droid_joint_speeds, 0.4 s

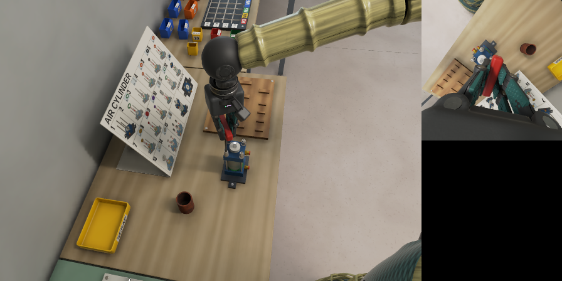R joints 160 23 32 102 -31 -74 79, 659 -147 254, 0 1 -100, 68 73 1, 17. Torso joints 453. Base. Camera 403 275 921, 33 -46 -83, -86 -51 -7

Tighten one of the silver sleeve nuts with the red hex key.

[0.21, -0.44, -0.49, -0.01, 0.54, 0.19, 1.72, 1.00, -0.002, 0.000, 0.000, 0.000]
